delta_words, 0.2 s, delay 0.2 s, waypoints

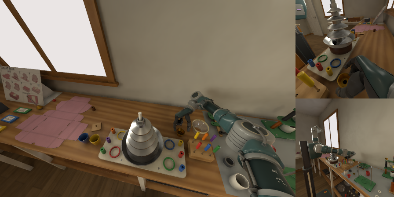R 208 547 334, -3 74 -67, -100 0 4, 43, tips 15 7 124, 15 86 125, 7 44 75, -10 40 66, -21 39 59. Base. Camera 607, 0 66 75, 100 0 0

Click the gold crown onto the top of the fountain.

R left 1 down 32 away 4 tipaway 0 close 8t500505500i500494500m500500499r500500499l500500500 B500500500
